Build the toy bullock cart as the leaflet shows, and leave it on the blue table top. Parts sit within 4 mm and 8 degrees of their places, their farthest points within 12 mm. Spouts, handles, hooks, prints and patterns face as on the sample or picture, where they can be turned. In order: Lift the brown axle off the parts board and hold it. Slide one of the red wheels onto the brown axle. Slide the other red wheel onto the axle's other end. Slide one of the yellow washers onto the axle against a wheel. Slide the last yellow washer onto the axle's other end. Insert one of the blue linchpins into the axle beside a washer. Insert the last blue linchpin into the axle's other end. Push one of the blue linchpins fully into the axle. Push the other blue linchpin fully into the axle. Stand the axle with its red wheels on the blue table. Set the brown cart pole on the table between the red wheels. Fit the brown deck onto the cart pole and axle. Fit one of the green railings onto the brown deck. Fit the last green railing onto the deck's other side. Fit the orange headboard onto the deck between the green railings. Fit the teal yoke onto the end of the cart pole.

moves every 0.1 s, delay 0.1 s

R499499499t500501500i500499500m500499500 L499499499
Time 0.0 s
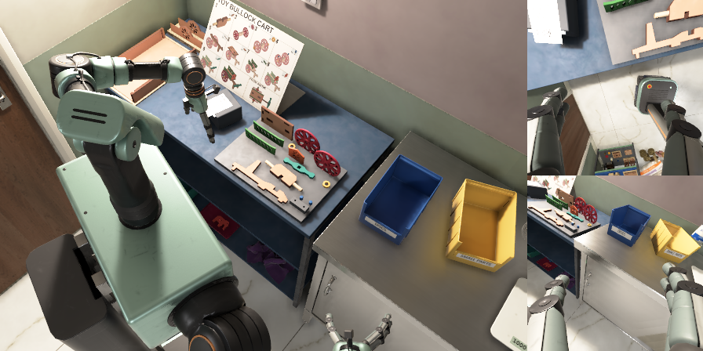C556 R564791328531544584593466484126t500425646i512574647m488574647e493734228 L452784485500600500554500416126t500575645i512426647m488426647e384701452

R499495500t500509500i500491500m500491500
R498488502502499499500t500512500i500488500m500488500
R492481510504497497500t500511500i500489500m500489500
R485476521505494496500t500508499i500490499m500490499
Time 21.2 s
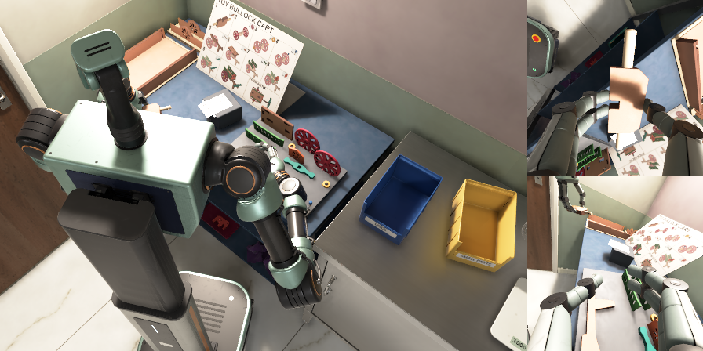C556 R496801468451529582570458557033t500474645i512525646m488525646e525767341 L398808516518594528482475595042t500545646i512486646m488486646e369783429

hold
hold
hold
hold
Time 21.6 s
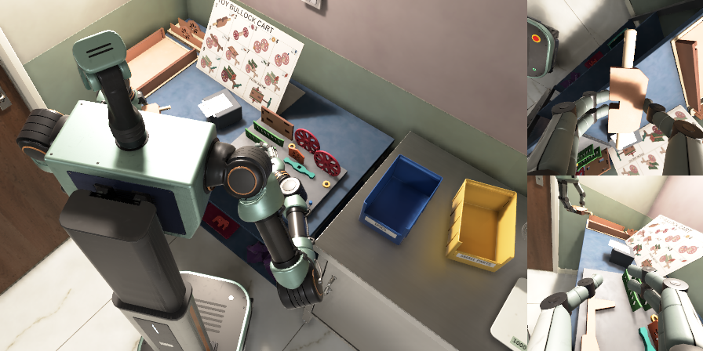C556 R497801467450529582570458557033t500474645i512525646m488525646e525767342 L399808516517594528482475595042t500545646i512486646m488486646e369783429

hold
hold
hold
R509499501498500499500 L500496499499498499500
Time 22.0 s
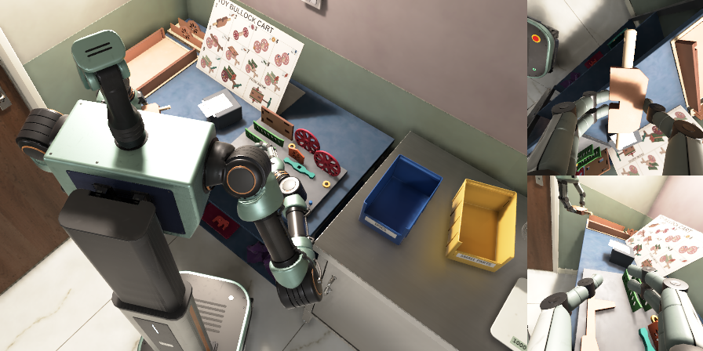C556 R496801468450529582570458557033t500474645i512525646m488525646e525767342 L398808516518594528482475595042t500545646i512486646m488486646e369783429

R519499503494500499500t500504499i500497499m500497499 L501493499498495498500
R534499506491500499500t500503500i500497500m500497500 L503494500497491496500
R546500507489499498500t500504499i500497499m500497499 L506496500496487493500
R552500505488499497500t500500501i500499501m500499501 L509497500495485492500
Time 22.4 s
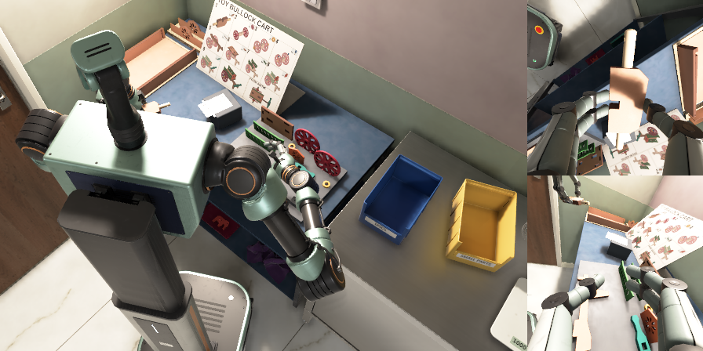C556 R507801470451538578569463562029t500477645i512523646m488523646e538761346 L399806516519594527472479594042t500545646i512486646m488486646e369783430

R554500504487500497500t500504499i500498500m500498500 L510498500494484493500
R554500502486500497500t500499501i500501501m500501501 L510498500493484493500
R554500501486500497500t500499500i500500501m500500501 L511498500493484492500
R554501499486500497500i500501500m500501500 L511498501493484493500
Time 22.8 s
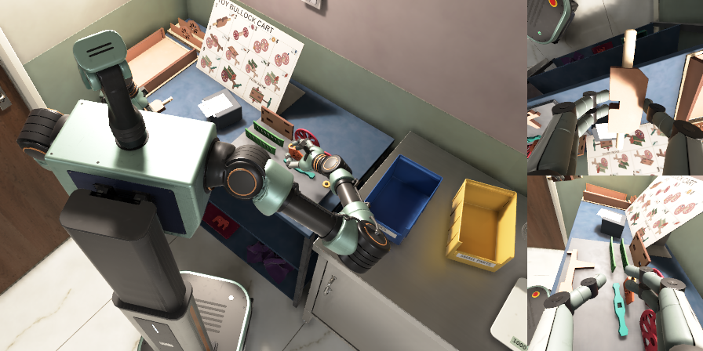C556 R534803471452557567567475570027t500478645i512522647m488522647e563738359 L405806517525594522446494584042t500545646i512486646m488486646e372782433

R554502498486499497500t500499500 L511498501493484493500
R554504497485499497500 L512499501493484493500
R553506496485500497500 L512499501493484493500
R551509496484500496500 L513498501492483494500
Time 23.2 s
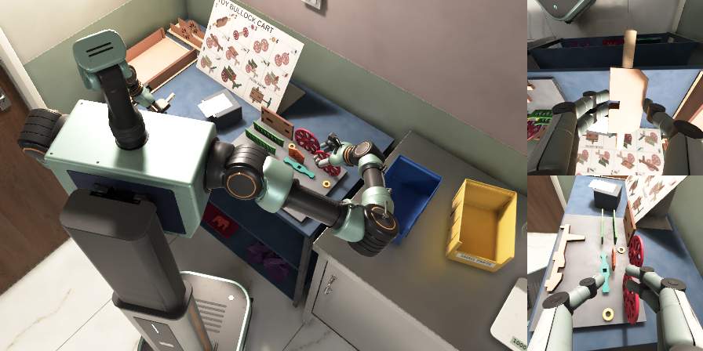C556 R555804470453570554566487574028t500477645i512522646m488522646e566737364 L410806517529594519429507570042t500545646i512486646m488486646e375782435

R542513496484499496500 L512499500492484494500
R524515500488499497500 L512499501492484494500
R506515503493500498500 L512498501492484494500
R498509502 L511498501491484494500
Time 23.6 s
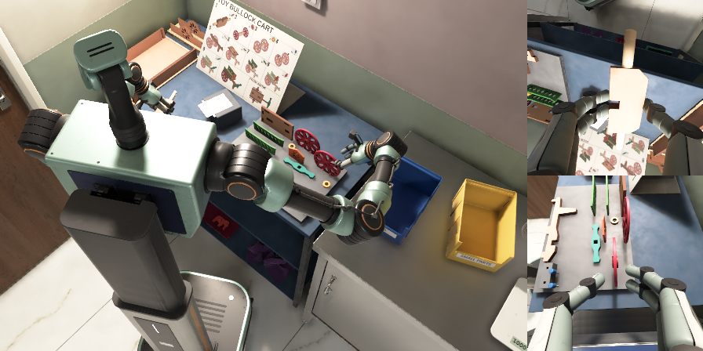C556 R571810470456581539565499576028t500477645i512523646m488523646e562749375 L416806518533593515416522549042t500545646i512486646m488486646e380781437

R497502500499500499500 L511498500491484494500
L511498500492484495500
L511498500491485495500
L511499501491485495500
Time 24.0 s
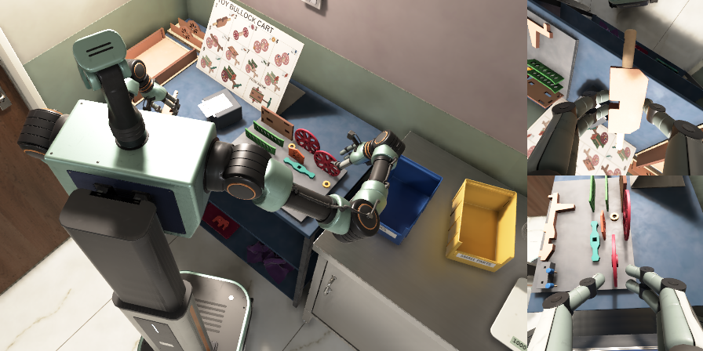C556 R570812470456582537565500576028t500477645i512523646m488523646e560752378 L421805518537592511409534524042t500545646i512486646m488486646e383780439

L511498502491484495500
L511498501490484495500
L511498501490485496500
L511498501490485496500
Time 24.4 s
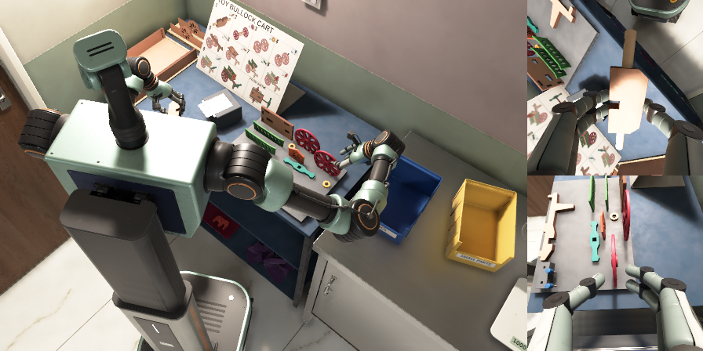C556 R570812470456582537565500576028t500477645i512523646m488523646e560752378 L427805519541591506409542496042t500545646i512486646m488486646e386779442

L510498501490485496500
L510498500490485496500
L510498501490484496500
L510498501489484497500
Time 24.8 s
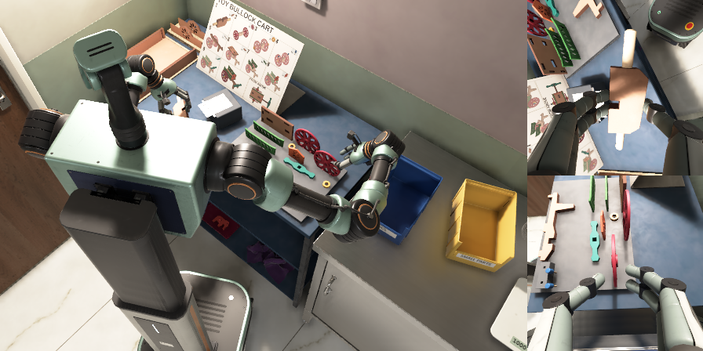C556 R570812470456582537565500576028t500477645i512523646m488523646e560752378 L432804520545589502415544469042t500545646i512486646m488486646e388777444

L510498501489485497500
L510498501489486497500
L510498501489486497500
L510498500489485497500
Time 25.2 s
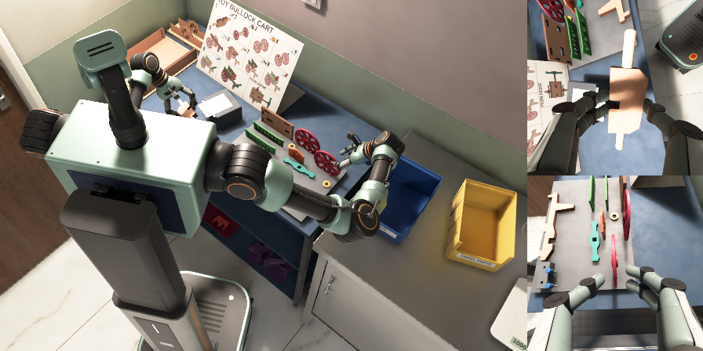C556 R570812470456582537565500576028t500477645i512523646m488523646e560752378 L438804521549587498429539441042t500545646i512486646m488486646e391775447

L509498500489485497500
L509498501488485498500
L509498501487486498500
L509498500488486498500
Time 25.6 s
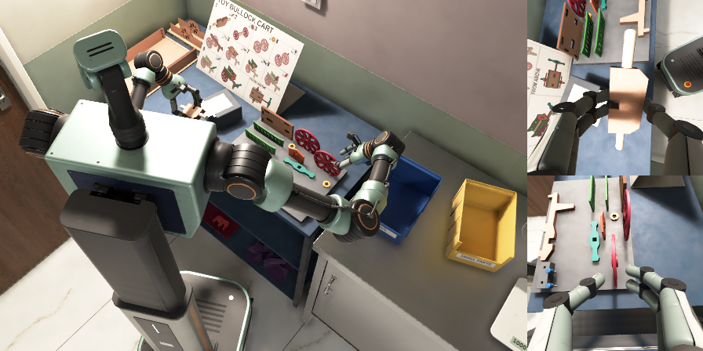C556 R570812470456582537565500576028t500477645i512523646m488523646e560752378 L442804521553585494443530423042t500545646i512486646m488486646e393774449

L509497501488485498500
L508498500488486499500
L508498500487486499500
L509498501487486498500
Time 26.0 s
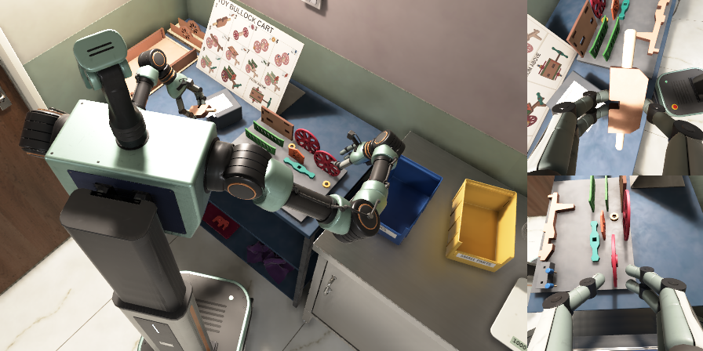C556 R570812470456582537565500576028t500477645i512523646m488523646e560752378 L446803521556582490462515409042t500545646i512486646m488486646e394772451

L509497501487486499500
L508497501487487499500
L508497501487487499500
L507498500487487500500
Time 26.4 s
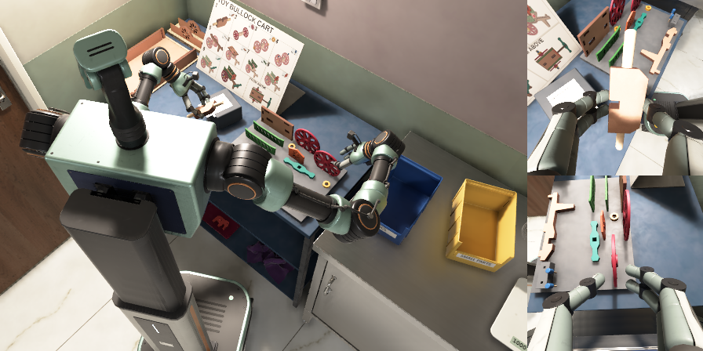C556 R570812470456582537565500576028t500477645i512523646m488523646e560752378 L451802522560579486482496402042t500545646i512486646m488486646e396770454

L507498500487487500500
L507498500486487500500
L506498500486487500500
L506497501486487500500
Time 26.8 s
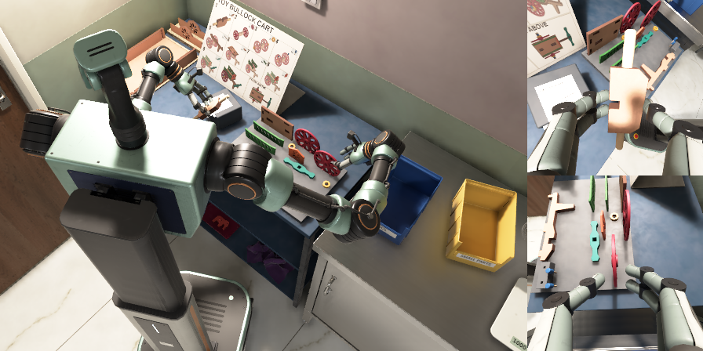C556 R570812470456582537565500576028t500477645i512523646m488523646e560752378 L455802522563575481504473404042t500545646i512486646m488486646e397768457

L507497501486487501500
L506498500486488501500
L506498500486488501500
L505498501486488501500
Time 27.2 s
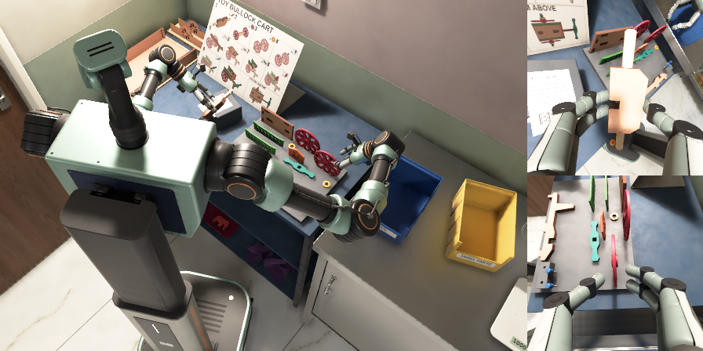C556 R570812470456582537565500576028t500477645i512523646m488523646e560752378 L458801523565572478520456413042t500545646i512486646m488486646e398766459

L506498500485488501500
L505497500486489501500
L505497500485488502500
L505498500485489502500
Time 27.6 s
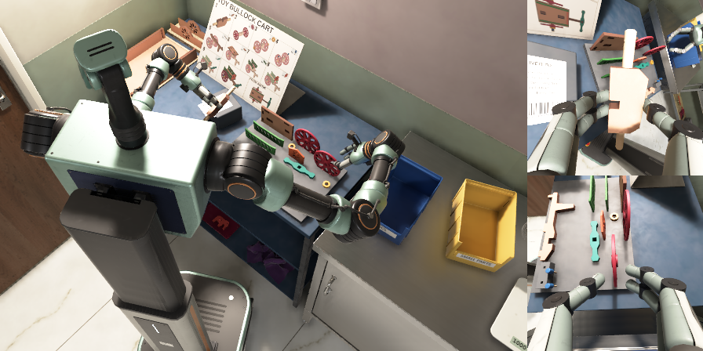C556 R570812470456582537565500576028t500477645i512523646m488523646e560752378 L461801523568568474537437432042t500545646i512486646m488486646e399763462

L504498500485489502500
L503498500485489502500
L503498500485489502500
L502498500485490502500
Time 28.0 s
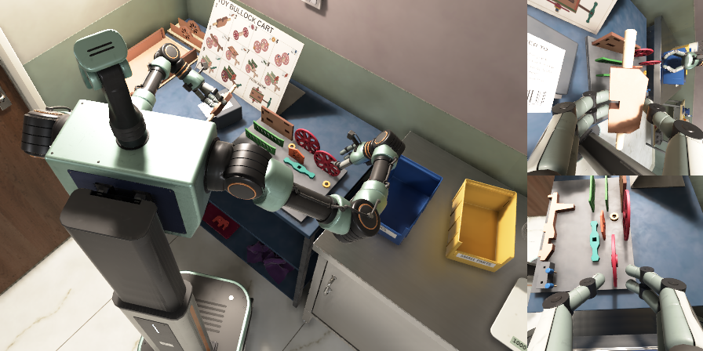C556 R570812470456582537565500576028t500477645i512523646m488523646e560752378 L463800524570564470548426452042t500545646i512486646m488486646e399760464

L501498500486491503500
L500498500490493502500
L499499499494495501500
hold
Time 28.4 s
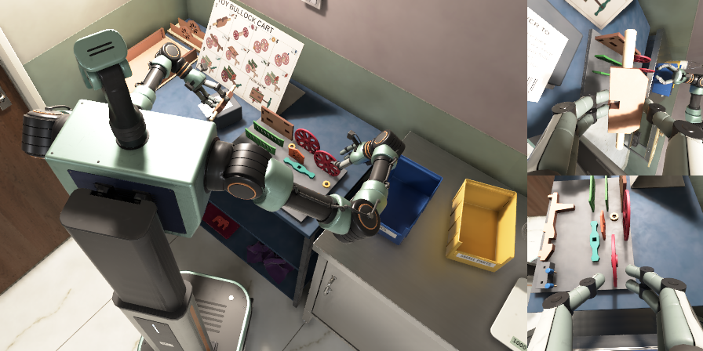C556 R570812470456582537565500576028t500477645i512523646m488523646e560752378 L464800524572561468555421474042t500545646i512486646m488486646e399758467

L499498498499500500500
hold
hold
hold
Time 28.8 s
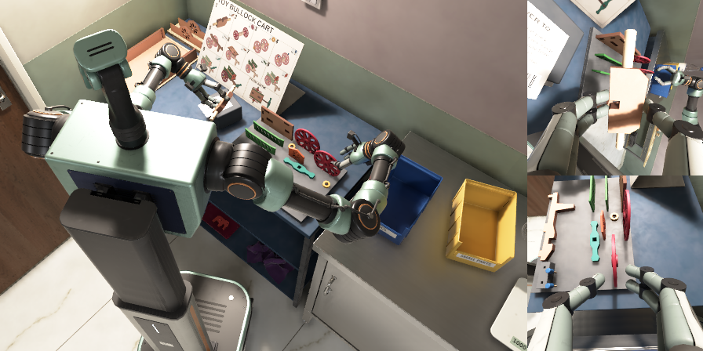C556 R570812470456582537565500576028t500477645i512523646m488523646e560752378 L464800524572561467555421475042t500545646i512486646m488486646e399758467

hold
R498498499 L498499499
hold
R498498499
L498498498
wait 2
R496504501t500505500i500495500m500495500 L499499499
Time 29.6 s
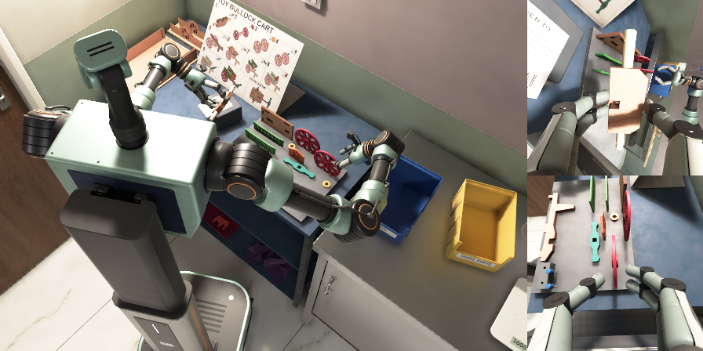C556 R570812470456582537565500576028t500477645i512523646m488523646e560751378 L464800524572561467555421474042t500545646i512486646m488486646e399758467

R493509503
R492511504i500495500m500495500
R493509504t500505500i500495500m500495500
R495505502i500495500m500495500
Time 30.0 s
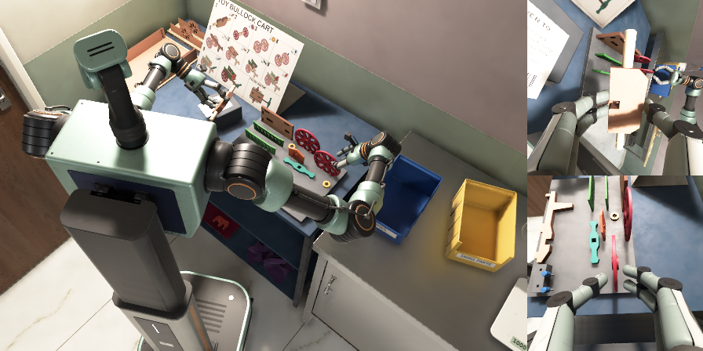C556 R568816472456582537565500576019t500481645i512518646m488518646e558755379 L464800524572561467555421474042t500545646i512486646m488486646e399758467

Rt500504500i500495500m500495500
R499499499t500505500i500495500m500495500
Ri500495500m500495500
Rt500505500i500495500m500495500
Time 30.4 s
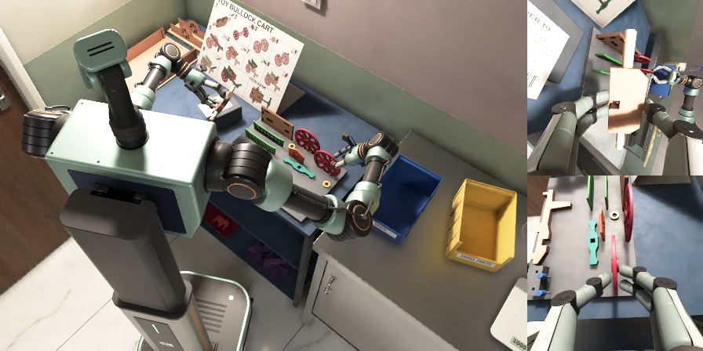C556 R567817472456582537565500576009t500486645i512513647m488513647e556756380 L464800524572561467555421474042t500545646i512486646m488486646e399758467

Rt500505500i500495500m500495500
Rt500499500i500497500m500497500
Rt500507496i500494497m500494497
Rt500516492i500488494m500488494
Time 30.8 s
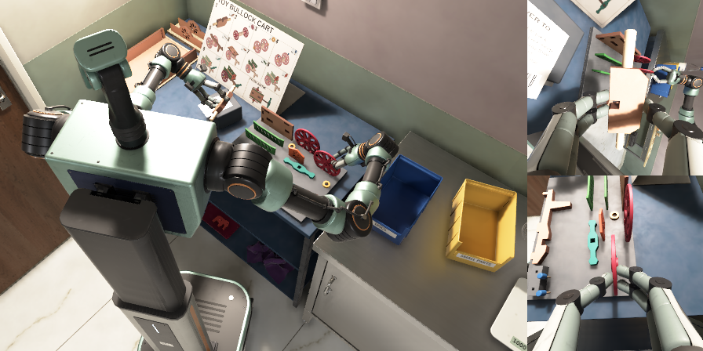C556 R567817472456582537565500576003t500489646i512509647m488509647e556756380 L464800524572561467555421474042t500545646i512486646m488486646e399758467

R499498499t500523488i500484492m500484492
R498491499t500521488
R498483499t500521488i500484492
R499481498t500521489m500484492
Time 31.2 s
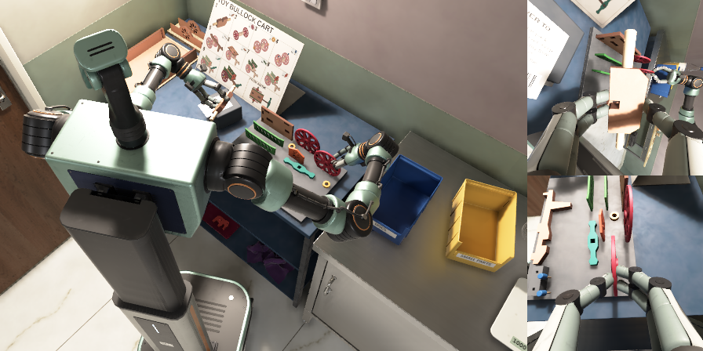C556 R567816473456582537565500576000t500491645i512508646m488508646e557756380 L464800524572561467555421474042t500545646i512486646m488486646e399758467

R499483498t500520489
R499489499
hold
hold
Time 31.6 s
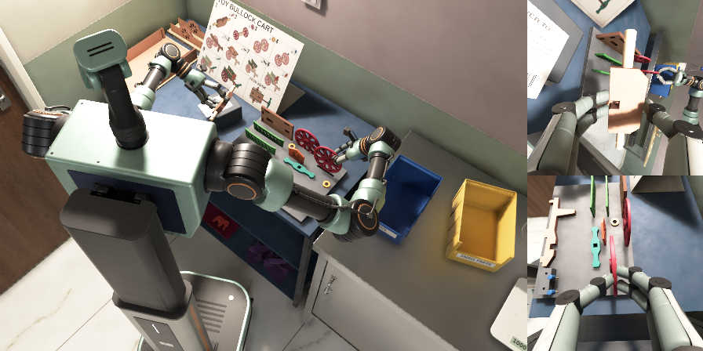C556 R567810472457582537565500576000t500491645i512508646m488508646e560752378 L464800524572561467555421474042t500545646i512486646m488486646e399758467

hold
R497489500501499500500
R494479502501499501500
R484472511502498501500
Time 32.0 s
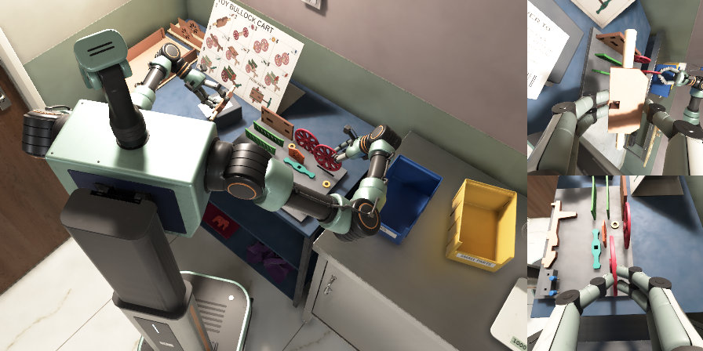C556 R567807473456582537564500577000t500491645i512508646m488508646e560751378 L464800524572561467555421474042t500545646i512486646m488486646e399758467

R473469522503498502500
R466471529503497503500
R462476533502497503500
R461481535503497503500
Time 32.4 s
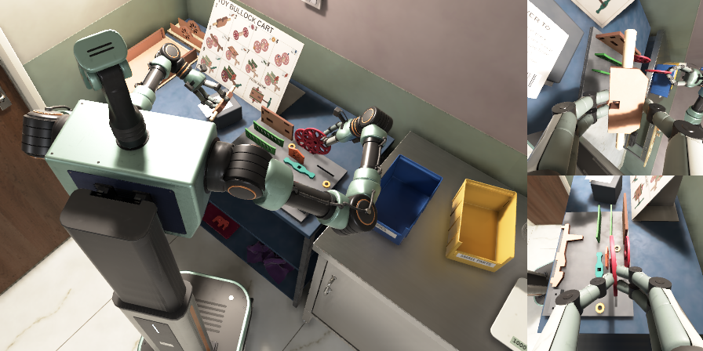C556 R555795483452579538561499579000t500491645i512508646m488508646e559753383 L464800524572561467555421474042t500545646i512486646m488486646e399758467

R460484537503497503500
R461487536503497503500
R459489538503497503500
R460491537503497503500
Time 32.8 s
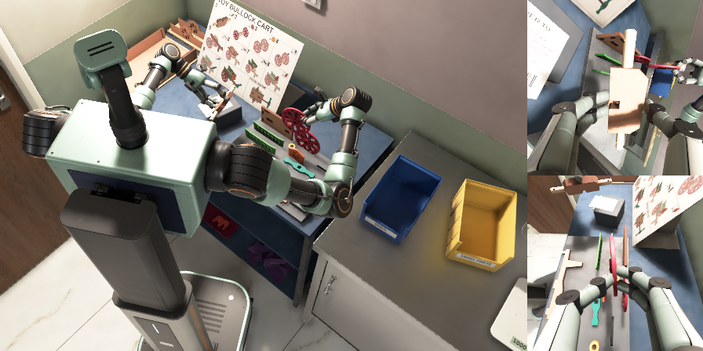C556 R538789500446575539558499582000t500491645i512508646m488508646e548763400 L464800524572561467555421474042t500545646i512486646m488486646e399758467

R460493538503497503500
R460495539503497502500
R461496539503497502500
R460497539503497503500
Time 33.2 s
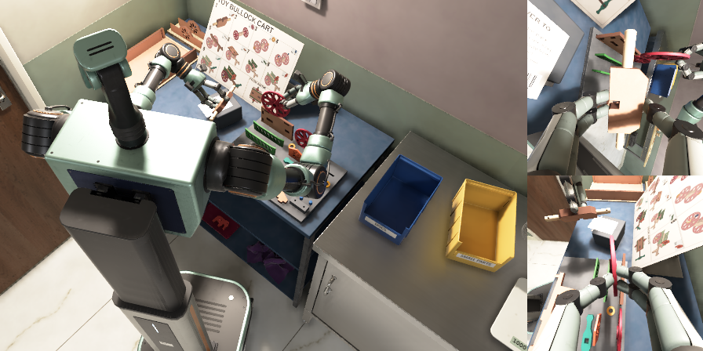C556 R521787517441571539554498584000t500491645i512508646m488508646e533767418 L464800524572561467555421474042t500545646i512486646m488486646e399758467

R460498538503498503500
R460500538503498502500
R461502537503497502500
R460503535504497503500
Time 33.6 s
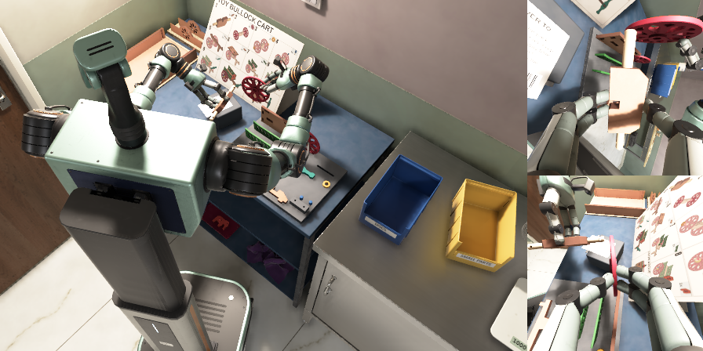C556 R504787534437567539550497586000t500491645i512508646m488508646e520763434 L464800524572561467555421474042t500545646i512486646m488486646e399758467

R462504528504498503500
R471503510502498502500
R484500493
R493499490501500500500
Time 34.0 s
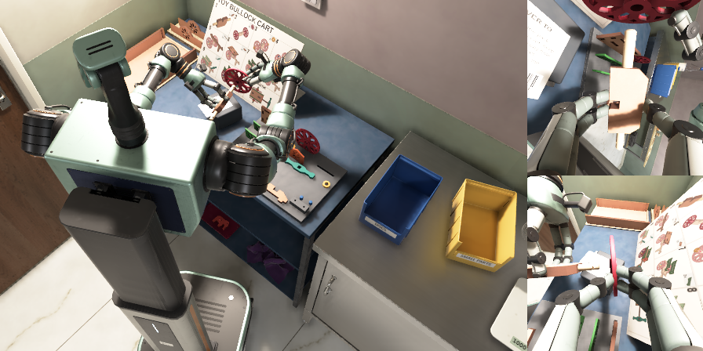C556 R489789543433563539547495588000t500491645i512508646m488508646e510759442 L464800524572561467555421474042t500545646i512486646m488486646e399758466

hold
hold
hold
R499499499
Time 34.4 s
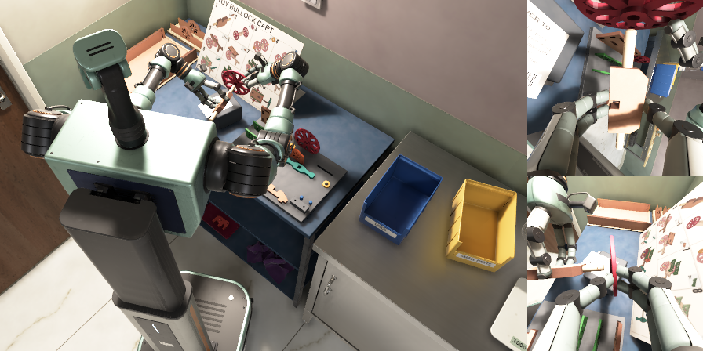C556 R489789542433563540547495588000t500491645i512508646m488508646e509760441 L464800524572561467555421474042t500545646i512486646m488486646e399758467

hold
hold
R498499495499500500500
R496499491
